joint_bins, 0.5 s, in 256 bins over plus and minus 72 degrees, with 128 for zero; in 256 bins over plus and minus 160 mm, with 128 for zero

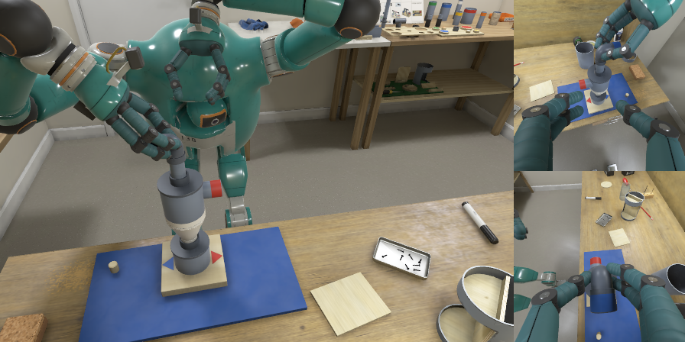R joints 112 50 -32 78 107 -95 59, 564 -37 326, 0 66 -75, 100 3 2, 19, tips 0 -18 145, 12 18 146, -12 19 146. L joints 145 54 -61 129 -96 99 4, 427 6 344, 71 -18 -68, -24 -97 0, 46, tips 0 32 146, 12 -31 147, -12 -30 146. Torso joints 350. Base. Camera 1040 42 612, -79 11 -60, 13 99 1

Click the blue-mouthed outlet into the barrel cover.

125 129 126 131 128 131 127 9 128 128 128 128 128 128 128 128 128 128 128 128 128 128 128 128 93 128 128 128 128 128 128 128 128 128 129 128 128 128
